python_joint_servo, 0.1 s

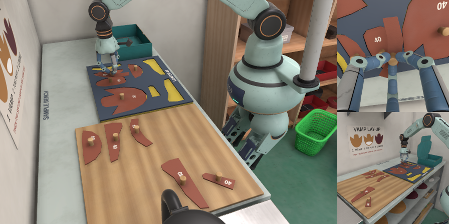R joints 14 44 72 0 60 -62, 573 -156 87, -5 -2 -100, 68 74 -5, 12, tips 0 -14 146, 12 7 146, -13 7 146. Torso joints 288. Base. Camera 639 910 621, -23 -78 -59, -96 29 -1
arm.servo_j([0.248, 0.763, 1.258, 0.000, 1.041, -1.075])
arm.gripper.move(0.012)
arm.move_thumb(0.000, -0.014, 0.146)
arm.move_index(0.012, 0.007, 0.146)
arm.move_middle(-0.013, 0.007, 0.146)
torso.move(0.288)
base.move(0.000, 0.000, 0.000)

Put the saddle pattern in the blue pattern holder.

arm.servo_j([0.336, 0.823, 1.144, -0.008, 1.090, -1.289])
arm.gripper.move(0.000)
arm.move_thumb(0.000, -0.002, 0.140)
arm.move_index(-0.002, -0.001, 0.138)
arm.move_middle(0.002, -0.002, 0.137)
